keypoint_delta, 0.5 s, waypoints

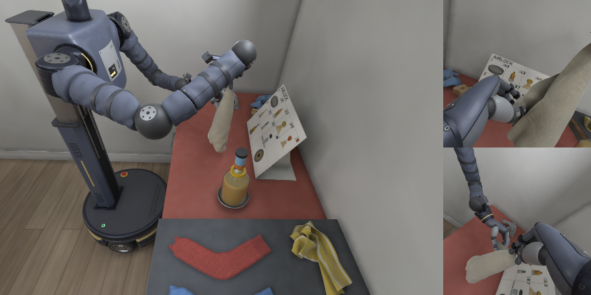R 59 419 784, 0 98 18, -9 -18 98, 0, tips 15 58 119, 24 47 124, 4 32 116, -10 43 56, -22 42 51. L 62 577 874, 59 42 -69, -81 26 -52, 0, tips 18 -36 125, 21 -58 124, 5 -36 101, -12 -81 122, -27 -83 109. Base. Camera 1572, 6 69 72, 100 -8 0

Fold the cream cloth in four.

R500500500t506527481i493481490m499495496r500500500l500500500 Lt498497499i500498501m501502496r500500500l500500500 B500500500
